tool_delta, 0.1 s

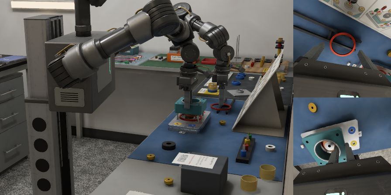R 162 473 1551, 0 100 0, -35 0 -94, 20. L 332 514 1772, 0 100 0, -17 0 -99, 106. Base. Camera 566, 0 28 96, 100 0 0

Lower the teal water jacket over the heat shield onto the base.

R499500503501500500491 L500500500 B500500500
